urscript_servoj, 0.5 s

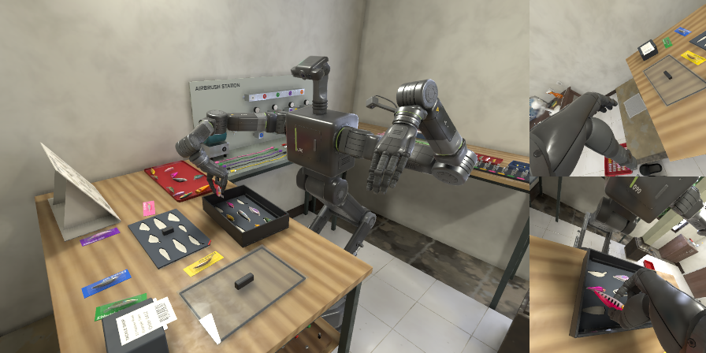R joints 101 24 -99 68 131 -97 -107, 482 -111 105, 2 -2 -100, -88 48 -3, 7, tips 15 31 124, 15 61 126, 7 45 63, -10 43 56, -22 41 51. L joints 106 91 -53 107 88 -101 23, 351 492 329, 0 0 -100, -98 -17 0, 96, tips 15 12 123, 21 -106 124, 4 -106 125, -13 -107 122, -28 -104 102. Torso joints 239. Base. Camera 989 811 625, -58 -71 -41, -78 63 0
servoj([1.7604, 0.4187, -1.7276, 1.1854, 2.2851, -1.6925, -1.8698]) # right
rq_move(236) # right
set_thumb([0.015, 0.031, 0.124]) # right
set_index([0.015, 0.061, 0.126]) # right
set_middle([0.007, 0.045, 0.063]) # right
set_ring([-0.010, 0.043, 0.056]) # right
set_little([-0.022, 0.041, 0.051]) # right
servoj([1.8437, 1.5940, -0.9305, 1.8687, 1.5324, -1.7701, 0.4045]) # left
rq_move(0) # left
set_thumb([0.015, 0.012, 0.123]) # left
set_index([0.021, -0.106, 0.124]) # left
set_middle([0.004, -0.106, 0.125]) # left
set_ring([-0.013, -0.107, 0.122]) # left
set_little([-0.028, -0.104, 0.102]) # left
set_torso([0.239])
set_base([0.000, 0.000, 0.0000])

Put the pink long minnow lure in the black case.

servoj([1.7113, 0.0322, -1.7392, 0.8354, 2.1975, -1.8738, -2.2202]) # right
rq_move(255) # right
set_thumb([0.016, 0.039, 0.122]) # right
set_index([0.016, 0.053, 0.123]) # right
set_middle([0.007, 0.044, 0.063]) # right
set_ring([-0.010, 0.042, 0.056]) # right
set_little([-0.021, 0.041, 0.051]) # right
servoj([1.8438, 1.5923, -0.9303, 1.8739, 1.5325, -1.7715, 0.4104]) # left
set_torso([0.240])
set_base([0.000, 0.000, 0.0002])
